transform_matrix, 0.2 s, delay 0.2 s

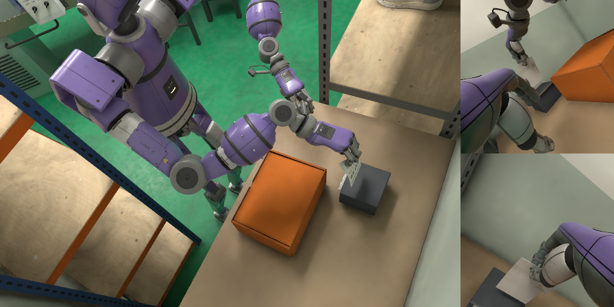R 612 8 211, 42 0 -91, 91 0 42, 0, tips 15 42 123, 21 53 125, 4 54 125, -12 49 121. L 399 148 121, 44 -27 -86, -69 51 -51, 66, tips 15 -6 125, 21 -87 126, 4 -87 125, -13 -88 121. Base. Camera 710 -433 1063, -41 32 -85, 85 47 -23
right matrix: 0.002 0.908 0.418 0.612 1.000 -0.002 0.000 0.008 0.001 0.418 -0.908 0.211; gripper: 0.000; thumb: 0.015 0.042 0.123; index: 0.021 0.053 0.125; middle: 0.004 0.054 0.125; ring: -0.012 0.049 0.121
left matrix: -0.573 -0.695 0.435 0.399 -0.819 0.506 -0.271 0.148 -0.032 -0.512 -0.859 0.121; gripper: 0.066; thumb: 0.015 -0.006 0.125; index: 0.021 -0.087 0.126; middle: 0.004 -0.087 0.125; ring: -0.013 -0.088 0.121
base: 0.000 0.000 0.000

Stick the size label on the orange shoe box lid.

right matrix: 0.016 0.779 0.626 0.541 1.000 -0.027 0.008 -0.052 0.023 0.626 -0.779 0.230; thumb: 0.016 0.052 0.120; index: 0.021 0.046 0.122; middle: 0.004 0.050 0.123
left matrix: -0.573 -0.694 0.436 0.399 -0.819 0.506 -0.270 0.147 -0.033 -0.512 -0.859 0.121; ring: -0.013 -0.087 0.121
